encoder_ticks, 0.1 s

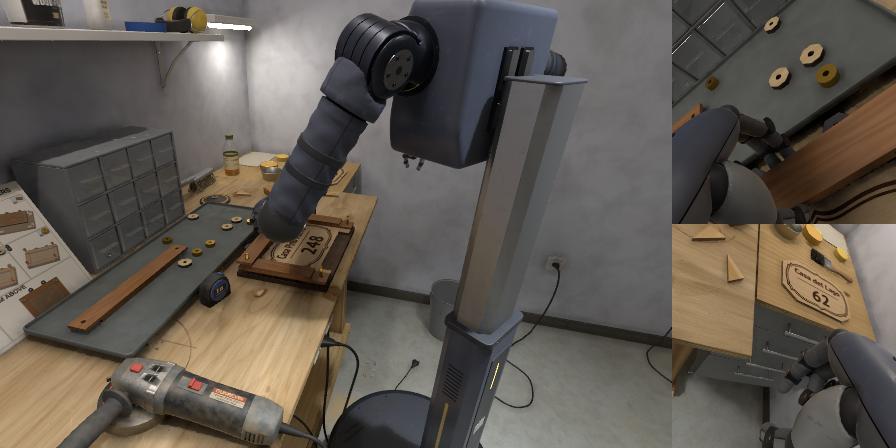R joints 39 85 -74 105 57 -23 27, 452 -431 163, 0 0 -100, 98 20 0, 18, tips 15 24 125, 15 69 126, 6 44 74, -9 40 66, -21 39 60. L joints 17 24 -47 96 -8 -84 83, 495 179 58, 1 -1 -100, -81 -58 0, 38, tips 15 -20 124, 24 -73 126, 6 -73 126, -10 -43 56, -22 -42 51. Torso joints 940. Base. Camera -380 701 586, 66 -60 -45, -66 -75 4
2497,3012,1206,3240,2692,1787,2355,18,15,24,125,15,69,126,6,44,74,-9,40,66,-21,39,60,2239,2318,1514,3137,1952,1096,2988,38,15,-20,124,24,-73,126,6,-73,126,-10,-43,56,-22,-42,51,940,0,0,2048

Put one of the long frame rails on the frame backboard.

2497,3012,1207,3241,2690,1787,2357,18,15,25,125,15,69,126,6,44,75,-10,40,66,-21,39,59,2236,2314,1514,3120,1947,1110,2993,23,19,-49,116,23,-58,122,5,-58,121,-10,-43,56,-21,-41,51,940,0,0,2048
